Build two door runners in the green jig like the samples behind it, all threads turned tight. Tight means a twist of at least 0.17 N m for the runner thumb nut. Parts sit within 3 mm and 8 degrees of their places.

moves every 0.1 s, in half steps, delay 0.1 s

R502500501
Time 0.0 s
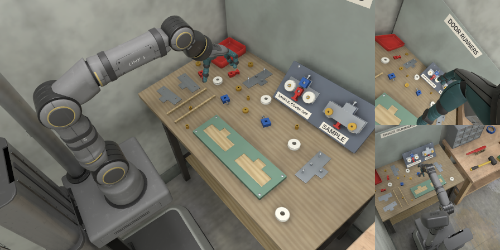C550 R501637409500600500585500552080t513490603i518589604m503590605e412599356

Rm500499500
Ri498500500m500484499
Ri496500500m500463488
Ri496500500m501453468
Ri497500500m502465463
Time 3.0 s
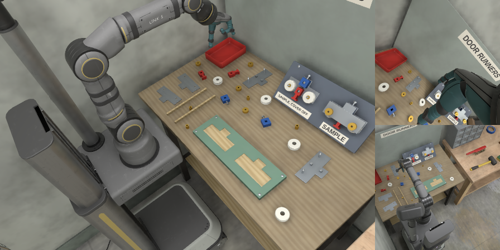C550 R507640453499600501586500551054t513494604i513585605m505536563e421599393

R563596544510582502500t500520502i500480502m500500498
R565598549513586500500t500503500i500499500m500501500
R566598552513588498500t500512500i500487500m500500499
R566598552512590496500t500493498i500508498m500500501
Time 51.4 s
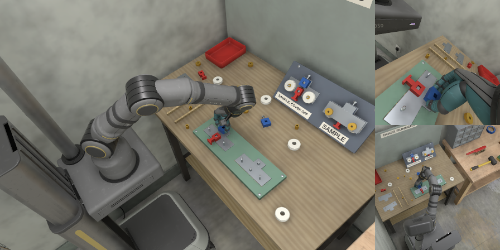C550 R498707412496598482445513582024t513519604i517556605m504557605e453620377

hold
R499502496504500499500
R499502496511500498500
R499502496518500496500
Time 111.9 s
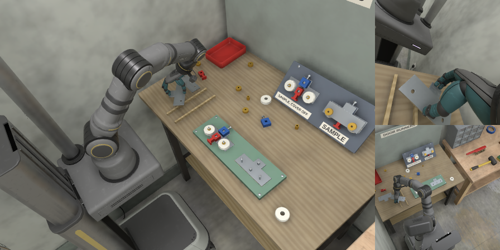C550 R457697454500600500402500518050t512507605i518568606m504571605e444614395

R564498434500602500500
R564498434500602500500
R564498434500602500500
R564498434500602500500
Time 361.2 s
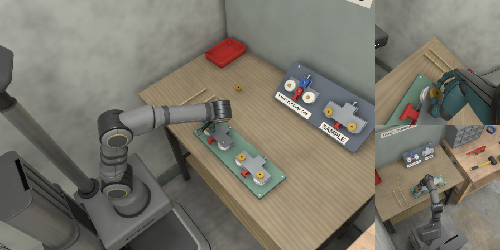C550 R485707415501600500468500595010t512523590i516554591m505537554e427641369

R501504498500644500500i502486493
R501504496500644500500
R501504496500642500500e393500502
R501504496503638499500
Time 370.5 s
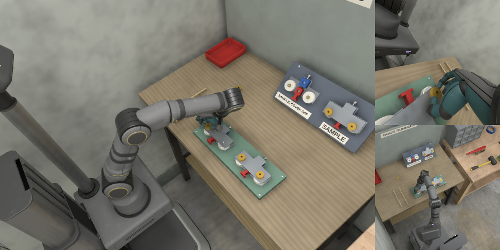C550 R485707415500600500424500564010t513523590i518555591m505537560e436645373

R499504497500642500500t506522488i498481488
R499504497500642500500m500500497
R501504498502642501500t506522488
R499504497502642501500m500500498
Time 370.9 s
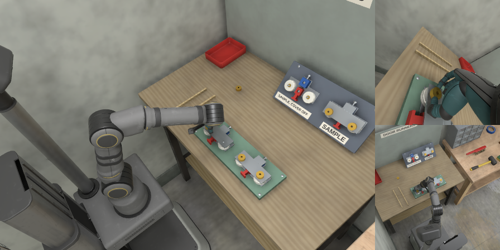C550 R485707414500600499492501600010t513523590i515556591m505537556e418639368

R499504497500642500500t504521489m500500498
R498504499500636500500t503520489i504481489e403504509
R498504499501630498500t502519490i503482490m500501498
R497504501501614498500
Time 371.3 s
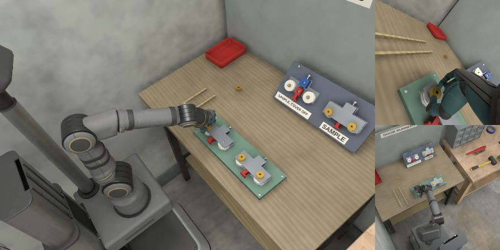C550 R486707414499600499566501575010t516523590i514556591m505537554e401638366

R497504501501594498500t501518490
R499504502501566498500t501518491
hold
hold
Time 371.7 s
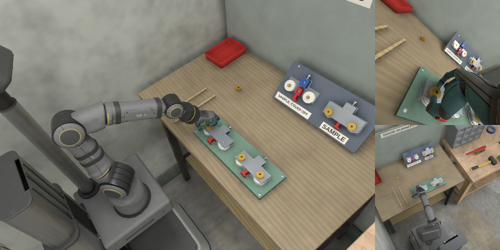C550 R485707414500600500596500527011t515523590i516556591m505538552e392639373

hold
Rt502517491i501483490
hold
Rt501512495i499487493
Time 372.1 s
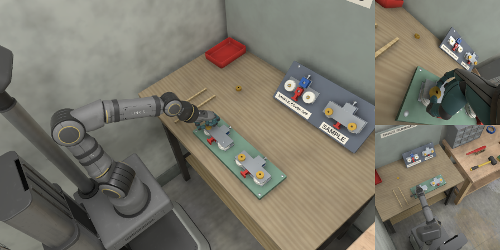C550 R485707414501600500598499520011t515523590i518556591m505538552e391640375

R501502504499496502500t501503499i496496499
R501502504497484501500t502499500i497501500
R499500502499454502500t501498500i500501500
R499500502500420500500t500497500i500502500
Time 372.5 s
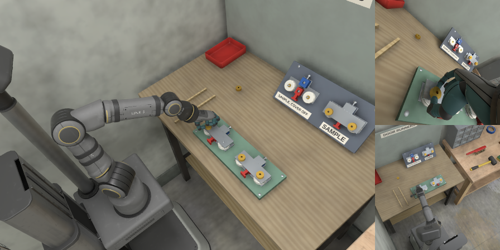C550 R485707414500600500597500523011t514523590i516556591m505538552e392640374

R502498501500394500500i500502500
R504500499500382500500t500498500
R504500499500370500500i500501500
R504500501501362498500
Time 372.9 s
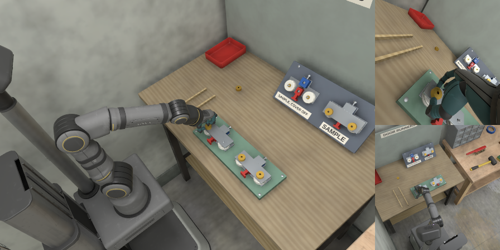C550 R485707414499600500574501567015t514520590i516559592m505538552e399638366

R504498501503356497500i499500500m500499503
R504500501503354497500m500500505
R502500501503354499500i498500500m500500505
R500500500500356500500m500500505
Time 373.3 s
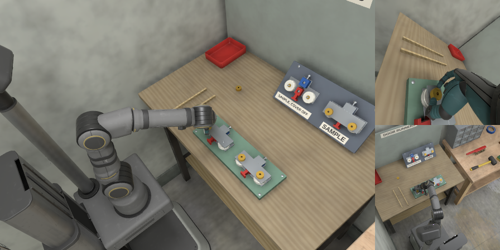C550 R485707415500600499503501600016t514520590i516559591m505537555e415638368

R500500500500356500500m500500504
R498500499499358502500m500499504
R501500498501376503500
R501500498501402503500
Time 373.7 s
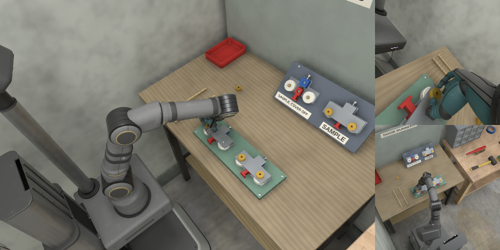C550 R485707415501600500429501570016t514520590i514559591m505537561e433644373

R501500498499440502500
R500500500500470500500
hold
hold
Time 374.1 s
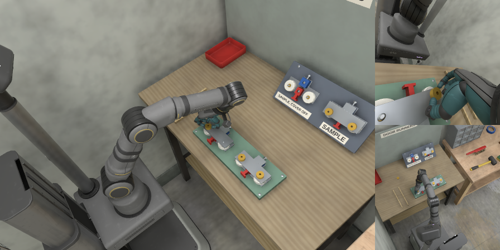C550 R485707415500600500406500533015t514520590i514559591m505536562e441649377

hold
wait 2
Rt500505500i500495500
R500500500500502500500
R500500500500510500500
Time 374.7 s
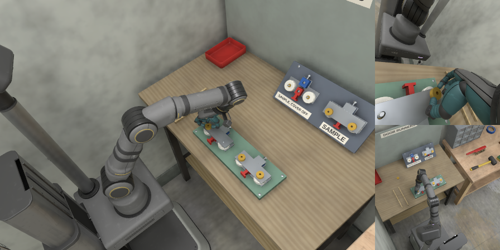C550 R485707415500600500405500532012t514521590i514557592m505536562e441649377

R500500500500522500500t500503498i500497498
R500500500500548500500t501512495i502488494m500500498
R501502498500576500500t503521489i504481488m500500497
R501502498500606500500t503523488i504480487
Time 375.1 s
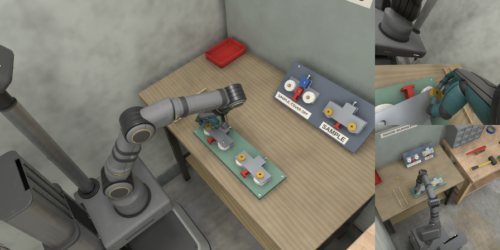C550 R485707415500600500412500547010t514523590i515555591m505536561e439648376

R501502498499626502500t503524487i505478486m500500497
R499502497499636502500t502523488i504479487
R499502497500640500500t502522488m500500497
R499504497500642500500t501521489i504480488
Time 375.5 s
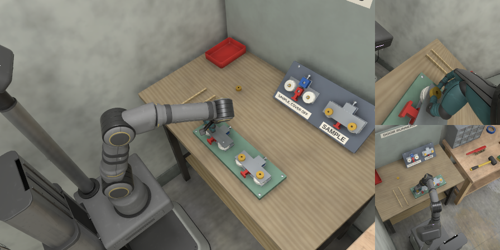C550 R486707415500600500462500593009t515523590i515555591m505537558e428642371

R497504497500644500500t502519490i504481489m500500497
R497504497502644501500t501518491i503482490
R496504499502642501500i503483491m500500498
R496504499502636501500t501517492m500501498e406504506
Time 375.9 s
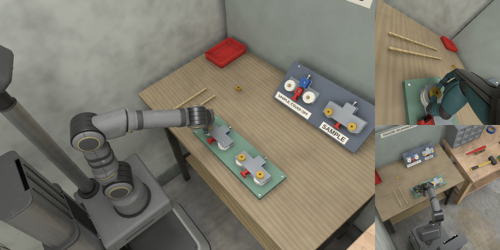C550 R486707414500600499542501591009t515524591i516555591m505537554e409638366

R496504501501628498500t502516492i501484491
R496504501501612498500
R497504503501594498500
R499504504501564498500
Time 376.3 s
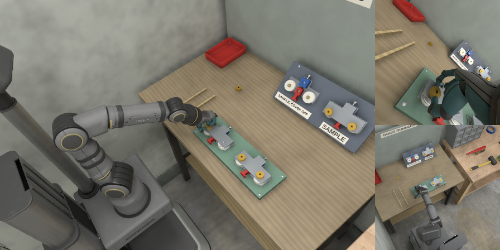C550 R485707414500600500591500542009t512524590i522555592m505538553e395638369

R499504504498536499500
hold
Rt506515493i495484491
hold
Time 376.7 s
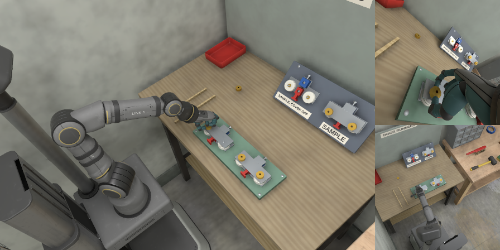C550 R485707414500600500598500521009t512524590i523554591m505538553e392639373

hold
R501502504500496500500t505510496i492491495
R500500506500490500500t501502499i496498499
R501500504500460500500t500499500i501500500
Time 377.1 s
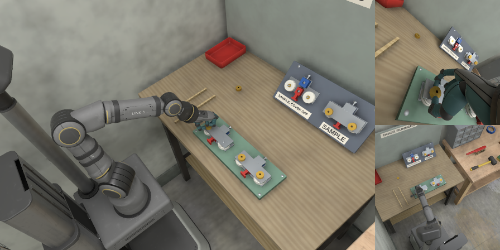C550 R485707414500600500598500521009t512524590i522554592m505538553e392640374

R501500503499426502500t499498500i504500500
R502498501498398499500t499497500i502501500
R503500499500384500500t499497500i501503500
R504500501501372498500t501497500i498504500m500499504
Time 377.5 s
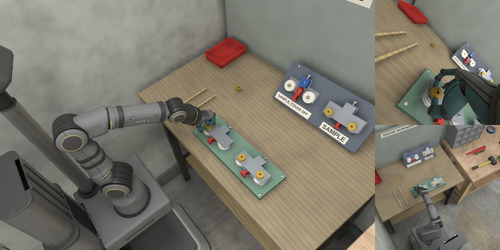C550 R485707414499600500581501558011t512522590i525555592m505538553e396638368

R504500501501364498500i494504500m500499506
R504498501501356498500t502499500i492503500m500499506
R504498501503354499500i493501500m500500505
R502500501503354499500m500500504
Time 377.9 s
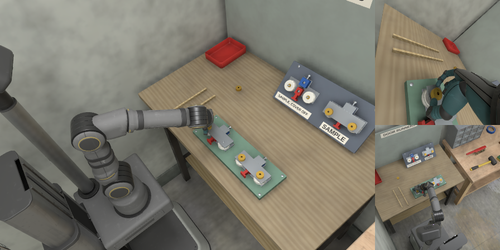C550 R485707414500600499518501598015t513520590i518559592m505536559e409638366

R502500501502354501500t501500500i498500500
R500500500502356501500i498500500
R500502500500356500500
R498500499501372503500
